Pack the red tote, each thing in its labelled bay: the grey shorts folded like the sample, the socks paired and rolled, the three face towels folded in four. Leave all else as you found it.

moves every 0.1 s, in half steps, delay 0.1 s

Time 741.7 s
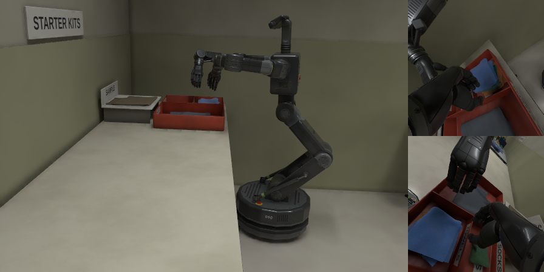C517 R494603887500600499490499401036t515522624i521573625m504572625r487573622l473575609e566561936 L520602860486599499507500400024t515473624i521434625m504434625r487433621l473431609e542550761

R536508531487504502500t500483500i500517500m500517500r500515500l500513499
R543512531487506502500r500512500
R546514532484506503500i500505500l500503499 L502500501
R549514531483506501500
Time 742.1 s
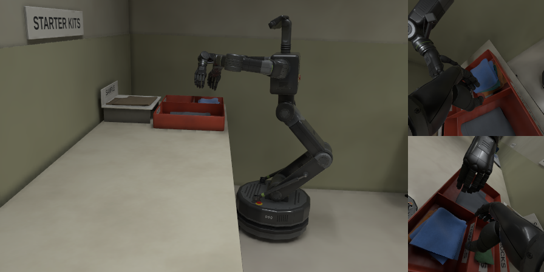C517 R501605892498600491487491401073t515503624i521591625m504591625r487591622l473591608e571565948 L520602861486599499507500400024t515473624i521434625m504434625r487433621l473431609e542549761

R550516529482506503500
R553516524482508503500e552530561
R555516520484508503500e557526558
R553516517485506501500
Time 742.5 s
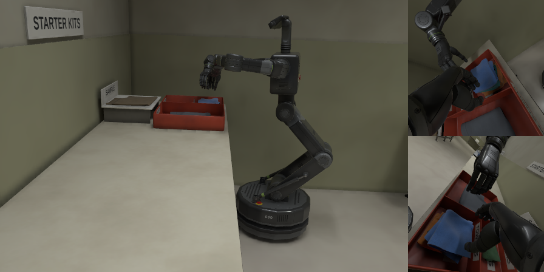C517 R508607896496598481483480403075t515502624i521592625m504592625r487592622l473592608e581572961 L520602861486599499507500400024t515473624i521434625m504434625r487433621l473431609e542549761

R553520517484506503500
R550522514484506503500
R544528512484508503500
R535532509484508503500
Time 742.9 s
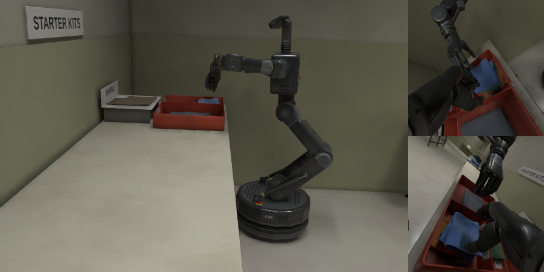C517 R519612900492595470479469407075t515502624i521592625m504592625r487592622l473592608e592577970 L520602861486599499507500400024t515473624i521434625m504434625r487433621l473431609e542549761

R522536505487506502500
R512534502491504501500
R507528498496502501500
R504520499497502501500
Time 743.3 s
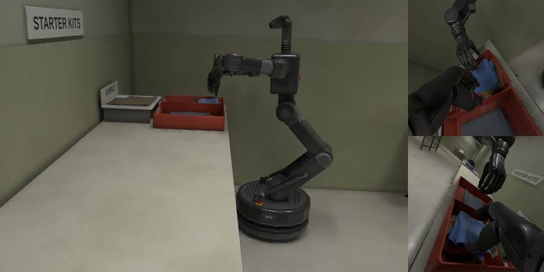C517 R523618900490593463476462411075t515502624i521592625m504592625r487592622l473592608e599584974 L520602861486599499507500400024t515473624i521434625m504434625r487433621l473431609e542549761

R503510499
hold
hold
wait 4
R501498498
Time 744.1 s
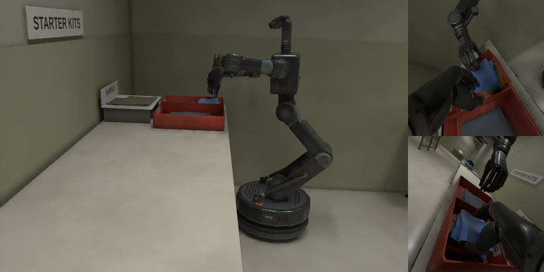C517 R523621900489592463475461411075t515502624i521592625m504592625r487592622l473592608e600585974 L520602861486599499507500400024t515473624i521434625m504434625r487433621l473431609e542549761

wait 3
R504498501497498501500t500506500i500495500m500494500r500495500l500491501
R504498501496496501500t500512500i500489500m500489500r500489500l500485501
R504500506493494502500t500512500i500489500m500488500r500488500
R504498508491494501500t500511500i500489500m500488500r500488500l500495500e501506498
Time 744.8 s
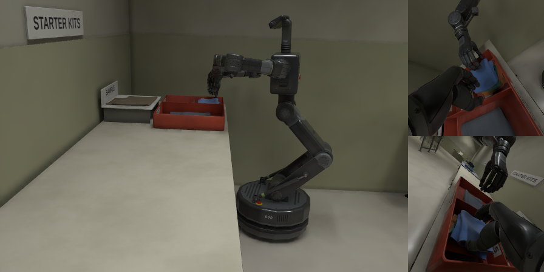C517 R523621900490591461477459412059t515510624i521584626m504584625r487585622l473580609e600586973 L520602861486599499507500400024t515473624i521434625m504434625r487433621l473431609e542549761

R503498509489492501500t500502500i500499500m500499500r500495500l500501500
R503498509487490502500t501509499i500495500m500498500r500495500l500499500
R504502508487490502500t500502500m500497500r500498500l500499500
R504502508487490502500t500503500i500497500m500498500r500495500l500496500
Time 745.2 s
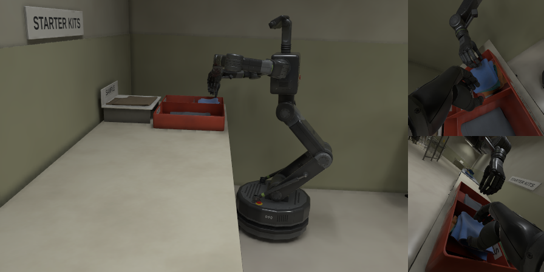C517 R523621902491588453482453414043t515519624i521577626m504578625r487576622l473577609e600588973 L520602861486599499507500400024t515473624i521434625m504434625r487433621l473431609e542549761

R503504509487490502500t501510499i500493499m500495500r500494500l500495500
R503506509487490502500t500499500i500499500m500499500r500501500l500501500
R503508509487490502500t500497500i500501500r500503500
R502508507487490502500
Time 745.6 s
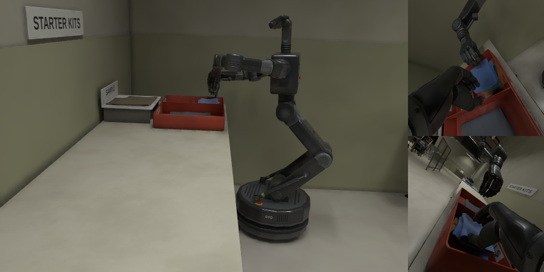C517 R524622903493584445488445417035t515523624i521572625m504574625r487573622l473575609e600592971 L520602861486599499507500400024t515473624i521434625m504434625r487433621l473431609e542549761

R501508509489490503500
R502508507489492503500
R501506504491494501500
R502504501494496500500
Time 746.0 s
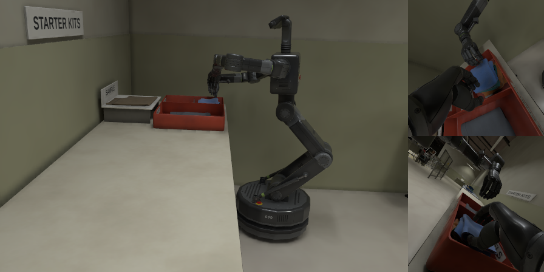C517 R524623905496579439494438421041t515519624i521574625m504574625r487575622l473577609e599595968 L520602861486599499507500400024t515473624i521434625m504434625r487433621l473431609e542549761

hold
hold
hold
R501502496
R499506489
